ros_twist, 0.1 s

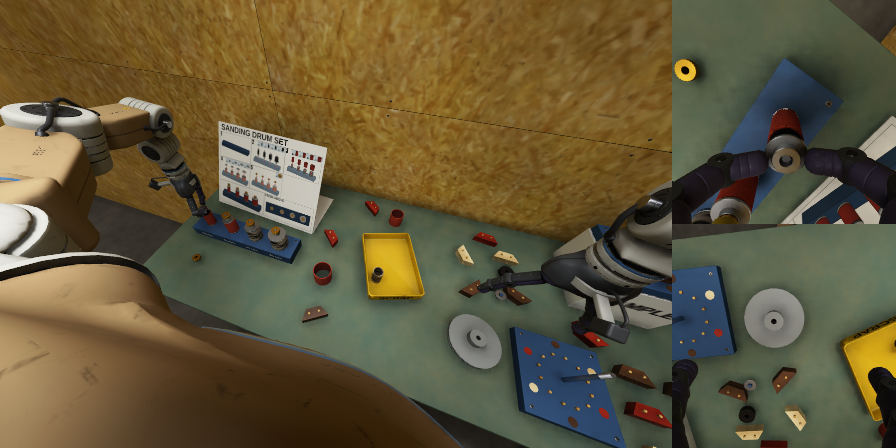R 356 -201 262, 0 0 -100, 0 100 0, 126, tips 0 -74 146, 0 74 147. L 317 657 108, 0 0 -100, 70 72 0, 24, tips 0 22 130, 0 -18 130. Base. Head 28 51. Camera 83 38 658, 55 29 -78, 47 -88 0

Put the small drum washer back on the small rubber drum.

right_twist: {linear: {x: 0.000, y: 0.000, z: 0.000}, angular: {x: 0.00, y: 0.00, z: 0.00}}
right_gripper: {position: 0.126}
right_thumb: {thumb_x: 0.000, thumb_y: 0.000, thumb_z: 0.000}
right_index: {index_x: 0.000, index_y: 0.000, index_z: 0.000}
left_twist: {linear: {x: 0.003, y: 0.002, z: -0.045}, angular: {x: 0.00, y: 0.00, z: 0.00}}
left_gripper: {position: 0.009}
left_thumb: {thumb_x: 0.000, thumb_y: 0.000, thumb_z: 0.000}
left_index: {index_x: 0.000, index_y: 0.000, index_z: 0.000}
cmd_vel: {linear: {x: 0.000, y: 0.000}, angular: {z: 0.00}}
head: {pan: 0.00, tilt: 0.00}
